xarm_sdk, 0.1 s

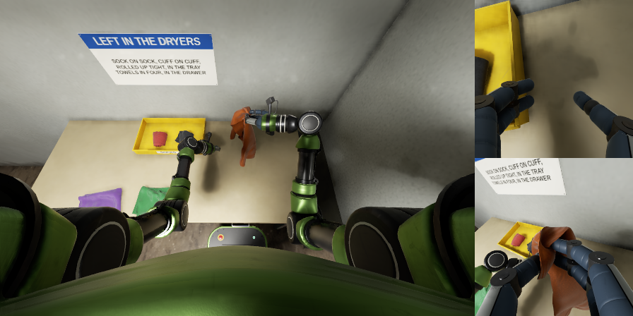R 561 -50 1245, 68 55 -49, 52 -83 -21, 0, tips 0 -8 146, 12 6 147, -12 6 147. L 634 159 894, 61 -3 -79, -27 -95 -16, 49, tips 0 34 146, 12 -33 147, -12 -32 147. Base. Head 0 63. Camera 97 0 1784, 45 0 -89, 0 -100 0
right.set_servo_cartesian([561.3, -50.1, 1245.2, -156.8, -57.8, 12.0])
right.set_gripper_position(0)
right.move_thumb(0.0, -8.1, 146.3)
right.move_index(11.5, 6.4, 146.9)
right.move_middle(-11.5, 6.2, 147.4)
left.set_servo_cartesian([633.9, 159.3, 894.2, -168.3, -36.0, -22.6])
left.set_gripper_position(333)
left.move_thumb(0.0, 33.8, 145.6)
left.move_index(11.5, -32.9, 146.6)
left.move_middle(-11.5, -32.5, 146.7)
base.move(0.0, 0.0, 0.0)
head.move(0.0, 63.0)

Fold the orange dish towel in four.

right.set_servo_cartesian([557.5, -46.0, 1246.5, -156.8, -58.0, 12.7])
right.move_thumb(0.0, 17.9, 131.4)
right.move_index(11.5, -12.1, 137.4)
right.move_middle(-11.5, -15.0, 136.7)
left.set_servo_cartesian([622.8, 162.2, 885.7, -177.5, -30.9, -9.9])
left.move_thumb(0.0, 34.0, 145.6)
left.move_index(11.5, -33.2, 146.7)
head.move(0.1, 63.0)
